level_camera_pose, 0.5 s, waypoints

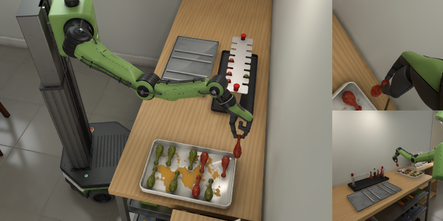R 272 1024 792, -5 89 -45, 100 1 -10, 5, tips 13 32 124, 16 61 125, 7 45 64, -10 43 57. Base. Camera 1200, -1 74 67, 100 1 0
R568756448495589455600501490005t500500500i500500500m500500500r500500500 B500500500

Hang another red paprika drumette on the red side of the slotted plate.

R579740495502596473600500505000t501513496i502488496m500499500
